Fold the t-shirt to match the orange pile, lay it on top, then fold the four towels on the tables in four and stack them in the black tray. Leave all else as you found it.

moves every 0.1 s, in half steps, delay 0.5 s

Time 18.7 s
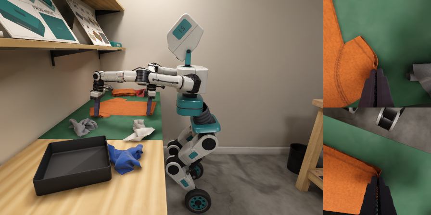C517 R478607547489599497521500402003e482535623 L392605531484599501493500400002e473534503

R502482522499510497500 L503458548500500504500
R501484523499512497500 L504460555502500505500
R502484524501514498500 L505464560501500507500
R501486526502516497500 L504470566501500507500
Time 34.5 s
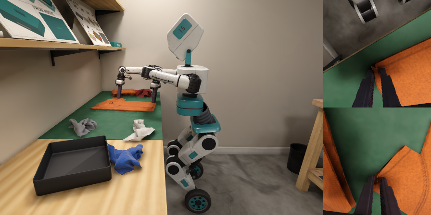C517 R401608657484599501493499400014e485544672 L485608627489599503464499407015e478534551

R500508496500500500495
hold
hold
R499496493 L497504494
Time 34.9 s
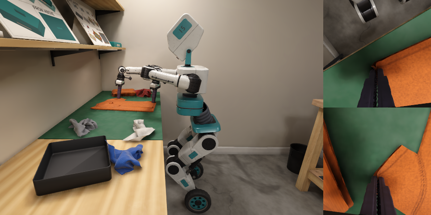C517 R401607655484599501492500400003e485544671 L484608626489599505464501407004e477534549

R499484490 L498500492498498499500
R498470487499500502500 L499492490
R499462486 L499486493498498499500
R499460481501500503500 L499484493498496499500
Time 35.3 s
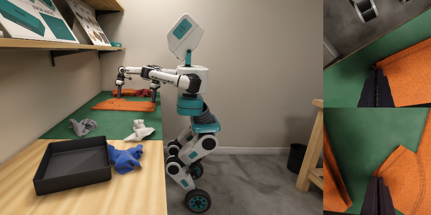C517 R401607655483599502492501400002e485544671 L484608626489599505464501407003e477534549

R498460476 L499484490498494499500
R498458471501498503500 L498482487500494500500
R497456464500500504500 L499480486501492498500
R497456457500500504500 L498480483499490497500
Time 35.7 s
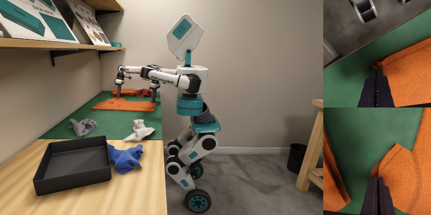C517 R401605653484599501492500400002e485543671 L484607625489599505465501406003e477534548

R497458452500500504500 L499482481499488497500
R496460445501500507500 L499482477499488497500
R496462438501500507500 L499484474499486497500
R495468431501500507500 L498486471499486497500
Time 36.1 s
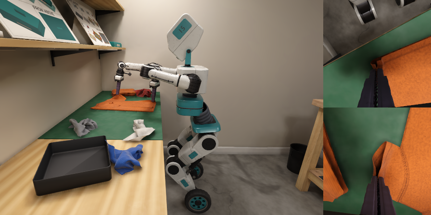C517 R401595648481598501493500400002e485538669 L483603622489599504469500405003e476532546

R494474428500500509500 L498490471497484496500
R495480424500498509500 L498492471497484496500
R495486424500498509500 L497494469499482497500
R496494422500500509500 L498496467500482496500
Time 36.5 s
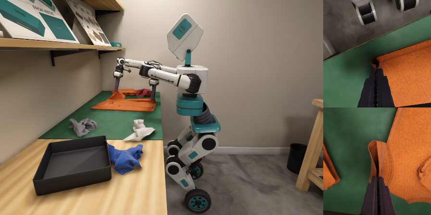C517 R400587639478598502492500400002e484534665 L483600619491600503476501403003e476530542

R496504422501500510500 L498500467500484496500
R495510424501500510500 L497504469497484496500
R495514426501500507500 L499506469497484496500
R495520431499500506500 L500508472499484497500
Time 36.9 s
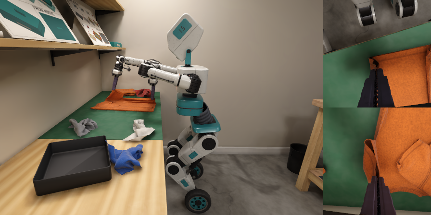C517 R399580622471596502493500400002e482531657 L483597612493600501488500401003e475528537

R495528435500500509500 L497512473499486497500
R496534442501500507500 L498514476499488497495
R497538448499498506500 L498516478499488497500
R498538455500498504500 L499516481499490497500
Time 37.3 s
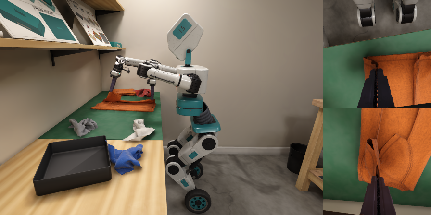C517 R398580607465594502493500400002e481530647 L482596606495600500499500400003e473528531

R496540461500500504500 L500516484499492497500
R497538469500500504500 L498516487501492498500
R499538474 L499516490500494500500
R500536479501500503500 L499516493498496499500
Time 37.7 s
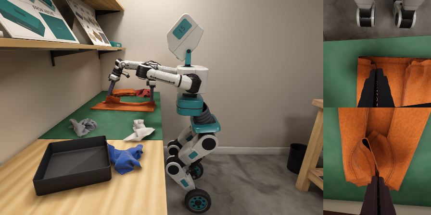C517 R397586590460592503493500400002e480533637 L482599599498600499512499401003e473529525

R499534486501500503500 L499514493500496500500
R500530488 L498512495500496500500
R499526490 L500510496
R500516496 L501506498500498500500
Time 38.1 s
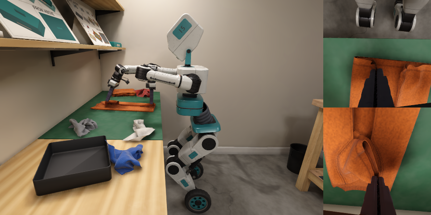C517 R396593583457590502493499400002e480538631 L481602596500600499518499402002e472531521

hold
hold
hold
R500498500500500500512 L498502499500500500512
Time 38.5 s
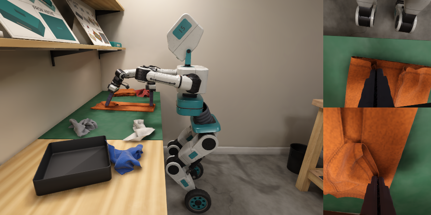C517 R396602578455590502494499400002e480541629 L481605594500600499522499402002e472533520

hold
R500500500 L500500500
hold
hold
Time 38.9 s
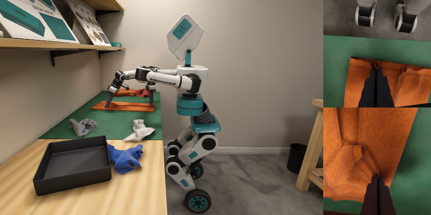C517 R396604578455590502494499400002e480543628 L481606594500600499523499403002e472533520

hold
hold
hold
hold
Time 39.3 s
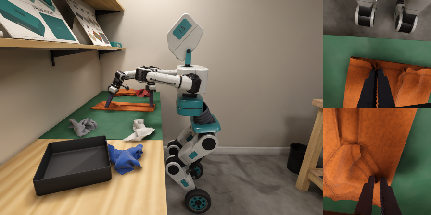C517 R396604578455590502494499400014e480542628 L481606593500600499523499403004e472533520

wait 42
R498500495 L501500498
R498500492501500503509 L503500495501500498509
R499498490 L505498491
R500498491500502500520 L503496490502500501520
R500496491500502500500 L504496489502500501500
R499496493500500500522 L502494488
R500492496 L503490486501496498500
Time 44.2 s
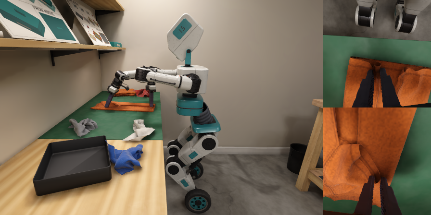C517 R396604577455589502494499400014e480543627 L481606593500600499523499403014e472533520

R505486496 L503484483503492499504
R508480493 L502480480503490499500
R510476494500500500504 L502478480503490499500
R514476496500502500500 L502480480503490499500
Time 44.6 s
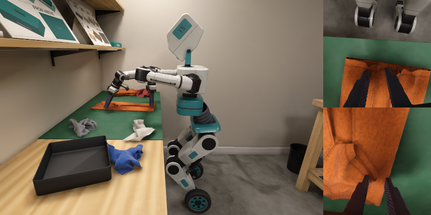C517 R396603575455589503493500400033e481543625 L482605591500600500523500403034e472533517

R516478500498504499500 L502484480503490499500
R522482506493512496500 L500490479503486499500
R532482513486520492500 L500494479504480497500
R543482522485522489500 L503494479504478497500
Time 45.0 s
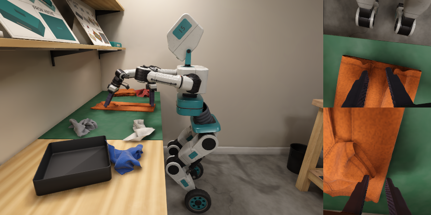C517 R397600574455589503493500400040e481541624 L483602587501600502528502404038e472532512

R552484534485524489500 L503494479504478497503
R563484542484524488500 L501494478505478496500
R570484546484524488500 L501494478505478496500
R576486549485524489500 L501496478504478497500e513494468
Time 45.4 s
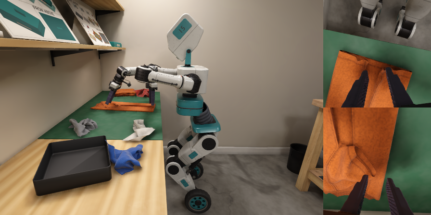C517 R401595574456590502487496401040e481538628 L483599583501600505538504407038e474531506

R581486552485524489500 L500496479504478497500
R583488553484522488500 L502496480505478496500
R582490550484522488503 L502496480505478496500
R579494544485524489500 L502498480504478497500
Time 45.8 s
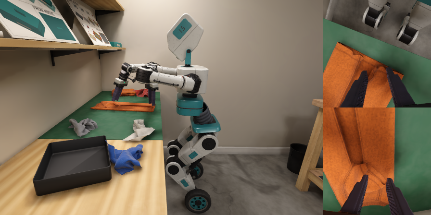C517 R411592581462593499471487405040e480535643 L483597578502600508551506414041e476531498

R575496538486524488500 L502498480504478497500
R571498528485524487500 L502498485504478497500
R567500519486526488500 L502498488505478496500
R565506516487528486500 L501498489505478496500
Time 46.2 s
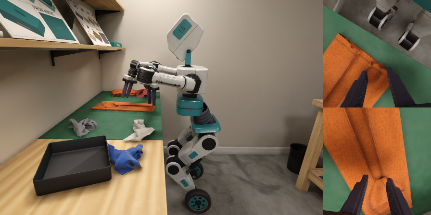C517 R428588592468594494454478414040e483534663 L483596574503599512565507424041e479531491

R565508511489528487500 L501498489504478497500
R565510511489528487500 L501500494504478497500
R565512511489528487500 L501500498504480497500
R563514510489528487500 L503502499504482497500
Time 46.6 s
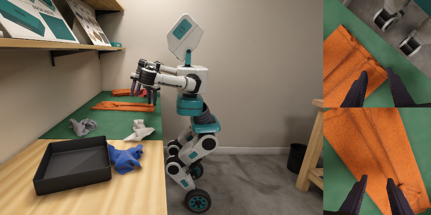C517 R445587600473595488437473427043e489535677 L484596570502599516577508437041e481531484

R562516507489530487500 L503502499503482499500
R557518504489530487500 L500504500503482499500
R551518503489528487500 L500506500503484499500
R546518500489528487500 L502508501503484499500
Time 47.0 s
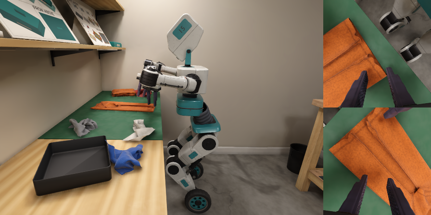C517 R459589603478596484421473445043e493537685 L484596568502598519587508451041e484532480

R539518499491526488500 L503508502502484501500e503492499
R534518496492524489500 L502510501502484501500
R530518496496522491500 L502510501503484499500
R526518494498520492500 L502512501503482499500
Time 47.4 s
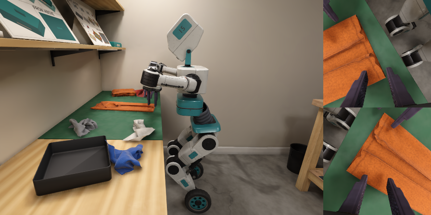C517 R474592604483596480408477469043e497540691 L484596568500598522593508465041e485532478

R523520492498520492500 L501512503503482499500
R519520490498520492500 L501512503503484499500
R516520488497518494500 L501512503503486499500
R509512491497510496500 L501508503503490499500
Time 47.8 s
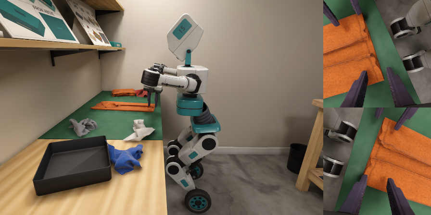C517 R482596604487596476402484489043e500542694 L485598568497597524597509477041e486532477

hold
hold
R497510501 L498510499499500502500
R495520502 L496520500
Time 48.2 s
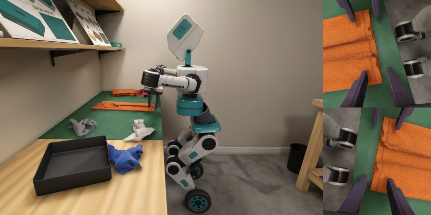C517 R487601602489597476401489504043e499544693 L485601569494597525599509490041e486533477

R494522503501500498500 L494524499
R493520501 L494520499
R496512500 L498512499
R500504500
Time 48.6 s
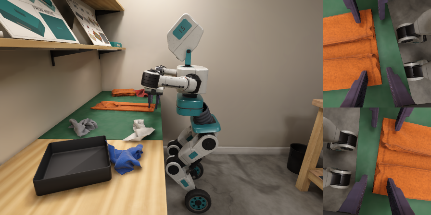C517 R488602601489596476401490507043e498545692 L485602569493596526599509493041e486534476

L500500500
hold
hold
R500502500 L500502500
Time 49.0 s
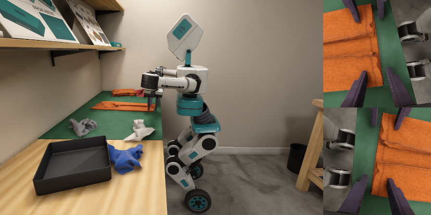C517 R486606602490597476401491507043e498548692 L484606569493597525599509493041e485536477

R500504500 L500504500
L499506502
R500502500 L499506502
L499508502
R498502499498500499492 L499506502499500502493
R496502500 L496506503
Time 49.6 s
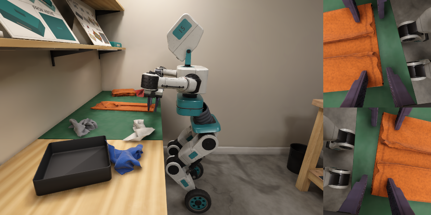C517 R486607602490597476401491507043e498548692 L484607569493597525599509493041e485536477

R493502501500500500485 L492506502500500500486
R489502499 L489506503
R489502499500500500485 L485504503501500503479
R491502500 L492504502
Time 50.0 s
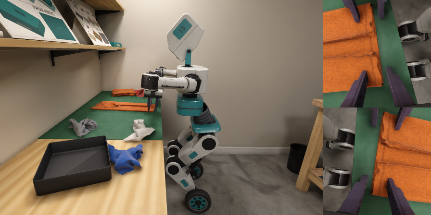C517 R486607602490597476401491507043e498548692 L484607569493597525599509493041e485537477

R491504500500500500490 L493506501500500500490
R490504501500500500490 L490506501500500500490
R492506502500500500495 L491506500500500500494
R487506502500500500495 L488506500500500500494
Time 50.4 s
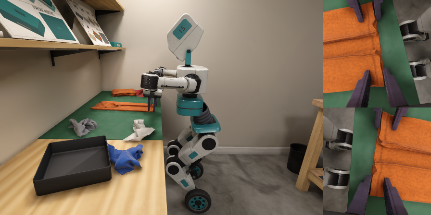C517 R485607602490597476401491507021e498548692 L482607569493597525599509493021e485537477

R487506502 L487506499
hold
R492504502 L494508499
R494504503502502501490
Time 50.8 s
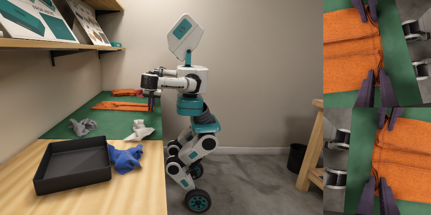C517 R483607601490596476401491507006e498548692 L481607569492597525599510493005e484537478

hold
hold
hold
R492492502 L491492500
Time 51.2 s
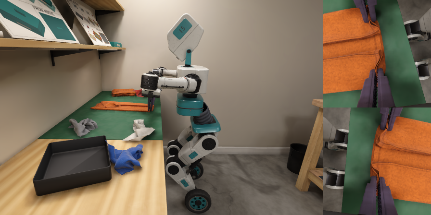C517 R483607602490596475401491506005e498549692 L480607569493597525599509492004e484537478

R487476502 L487478499502498501500
R486464501501500503500 L487464499
R484456500 L484454500501500503500
R478450502501500503500 L478452502
R473450503501500503500 L474450501501500503500
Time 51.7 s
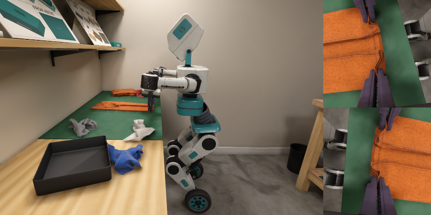C517 R482607602490596476401491507004e498549692 L480607569493597525599509493004e484537478

R469450501500500504500 L469450503500500504500
R467450502500500504500 L465452501500500504500
R466456504500500504500 L467456502500500504500
R465460501500500504500 L467460502500500504500
